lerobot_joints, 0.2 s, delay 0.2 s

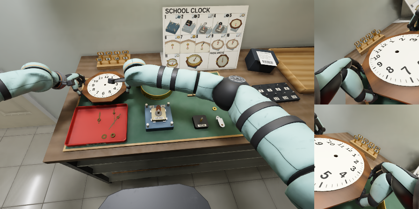R joints 80 18 -70 72 60 -73 103, 595 88 47, 0 26 -97, 100 0 0, 18, tips 14 18 90, 14 61 91, 5 36 62. L joints 70 72 -76 93 77 -40 65, 595 278 49, 0 -26 -97, -100 0 0, 18, tips 14 -18 91, 14 -61 91, 5 -36 62. Torso joints 227. Base. Head -5 46. Camera 149 -5 521, 58 -6 -81, -8 -100 1
{"right_j1.pos": 80.1, "right_j2.pos": 17.9, "right_j3.pos": -70.1, "right_j4.pos": 71.8, "right_j5.pos": 60.2, "right_j6.pos": -73.3, "right_j7.pos": 103.2, "right_grip.pos": 22, "right_thumb_x.pos": 14.2, "right_thumb_y.pos": 18.5, "right_thumb_z.pos": 90.0, "right_index_x.pos": 13.7, "right_index_y.pos": 61.2, "right_index_z.pos": 91.5, "right_middle_x.pos": 4.7, "right_middle_y.pos": 36.4, "right_middle_z.pos": 61.9, "left_j1.pos": 70.0, "left_j2.pos": 71.7, "left_j3.pos": -76.2, "left_j4.pos": 93.0, "left_j5.pos": 77.4, "left_j6.pos": -40.0, "left_j7.pos": 65.0, "left_grip.pos": 22, "left_thumb_x.pos": 14.0, "left_thumb_y.pos": -18.4, "left_thumb_z.pos": 90.7, "left_index_x.pos": 13.7, "left_index_y.pos": -61.3, "left_index_z.pos": 91.4, "left_middle_x.pos": 4.9, "left_middle_y.pos": -36.5, "left_middle_z.pos": 62.5, "t1.pos": 227.4, "forward.pos": 0.0, "left.pos": 0.0, "turn_left.pos": 0.0, "pan.pos": -4.9, "tilt.pos": 45.9}

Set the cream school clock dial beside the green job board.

{"right_j1.pos": 80.2, "right_j2.pos": 11.7, "right_j3.pos": -70.9, "right_j4.pos": 60.8, "right_j5.pos": 57.3, "right_j6.pos": -66.8, "right_j7.pos": 98.3, "right_grip.pos": 21, "right_thumb_x.pos": 17.5, "right_thumb_y.pos": 18.7, "right_thumb_z.pos": 89.7, "right_index_x.pos": 13.8, "right_index_y.pos": 60.9, "right_index_z.pos": 91.7, "right_middle_x.pos": 5.5, "right_middle_y.pos": 36.0, "right_middle_z.pos": 61.8, "left_j1.pos": 68.0, "left_j2.pos": 69.4, "left_j3.pos": -76.5, "left_j4.pos": 87.1, "left_j5.pos": 77.8, "left_j6.pos": -36.3, "left_j7.pos": 59.8, "left_grip.pos": 22, "left_thumb_x.pos": 16.5, "left_thumb_y.pos": -18.0, "left_thumb_z.pos": 90.0, "left_index_x.pos": 13.6, "left_index_y.pos": -61.0, "left_index_z.pos": 91.0, "left_middle_x.pos": 5.0, "left_middle_y.pos": -36.5, "left_middle_z.pos": 61.9, "t1.pos": 227.4, "forward.pos": 0.0, "left.pos": 0.1, "turn_left.pos": 0.0, "pan.pos": -4.9, "tilt.pos": 45.9}
